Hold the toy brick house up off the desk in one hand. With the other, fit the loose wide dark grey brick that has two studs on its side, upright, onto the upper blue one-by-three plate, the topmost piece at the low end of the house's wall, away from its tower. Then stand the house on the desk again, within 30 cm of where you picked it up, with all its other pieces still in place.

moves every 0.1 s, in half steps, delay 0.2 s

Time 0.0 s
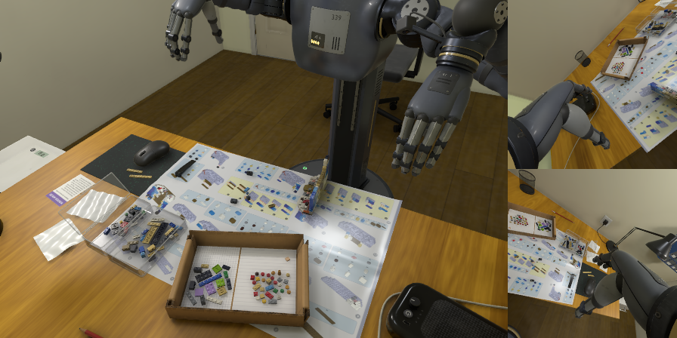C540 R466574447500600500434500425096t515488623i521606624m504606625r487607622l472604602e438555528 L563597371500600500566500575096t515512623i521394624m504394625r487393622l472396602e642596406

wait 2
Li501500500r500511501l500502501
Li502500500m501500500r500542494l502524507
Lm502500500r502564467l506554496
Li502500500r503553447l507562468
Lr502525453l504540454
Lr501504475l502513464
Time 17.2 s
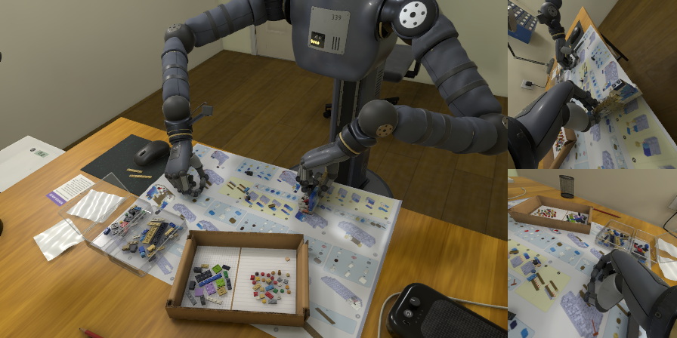C540 R456655412539590480464495407004t517532607i519558609m506543574r490540566l478539560e438595523 L526644396490597477591500459004t515463624i523445625m507443625r490460564l479461558e625622410

Rm500500497 Lm500509496r500500497l501499497
Rt500506497i501492496m500500497r500500497l501500497
Rt499504498i501494498m500500497r500500497 Lt501483494r500500497l500500498
Rt499502499i501496499m500500497l500500498 Ll500500498
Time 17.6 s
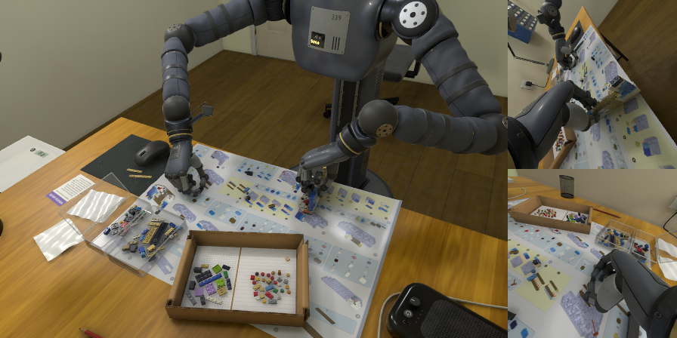C540 R456655412539590480464495407003t518532606i518559608m506544571r490540563l479539557e438595523 L526644396489597477591500459004t515463624i523445625m506443625r490460561l479460555e625622410

R500500500501500501500i501495498m500500497r500501497l500501498 Lr500499497l500500498
R503498500505500512500r500501498
R503494500508498525500 L500498500
R504492499511498530500 L501490499500494500500r499499499l500499499
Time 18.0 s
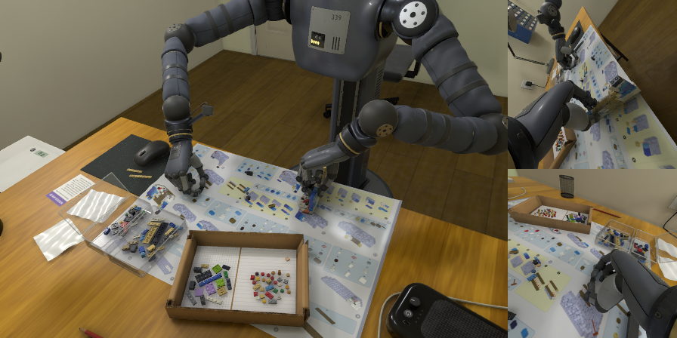C540 R456655412538591481464495407003t518532607i518559609m506544567r490540560l479540554e438594522 L526644396489597477591500459004t515463624i523445625m507443625r491460558l479460553e625622410

R504492499512500532500 L504482499500486500500
R503494500512500535500 L504480499500476500500
R503494500512500535500 L507484499500468500500r500499499l500499499
R503494500512500535500 L509488498500464500500
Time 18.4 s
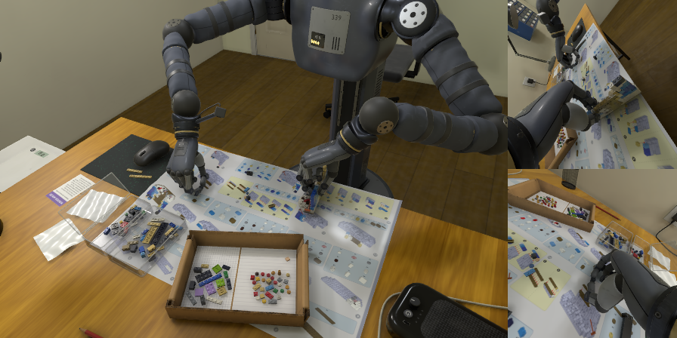C540 R456654413513599489466495406003t518532607i518559609m506544567r490541559l479540554e439589517 L527641395492597476595500469004t515463624i523445625m507443625r490459557l479459552e626621409

R504496499512500535500 L507490496500464500500t501482494m499510496r500499499
R503496497512500532500 L506490495500464500500t501480492i498508497m498511495r500499499
R501498499512500532500 L506492498500462500500t502478491i498509496m498512494
R501500501512500535500 L506494498500462500500t502477491i498510496e488514505
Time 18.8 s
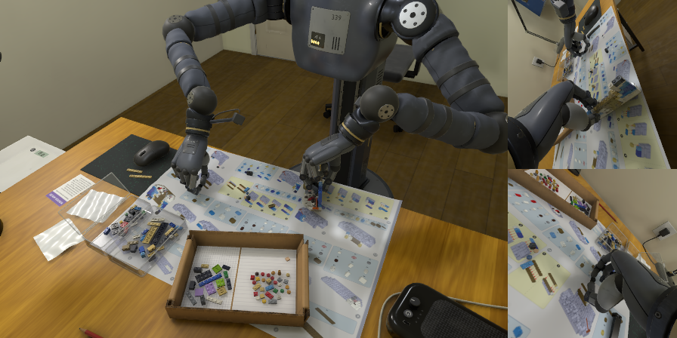C540 R455653413488599498467494406003t518532607i518559609m506544567r490541559l479540554e441585510 L529639394499597475600500495003t515463624i523445625m507443626r490458556l478458551e627622410

R503500500512500535500 L506496498500464500500
R504500499514500533500 L504498496499464499500
R503500497514500533500 L504500496499462499500
R501502499511500533500 L504500496500462500500
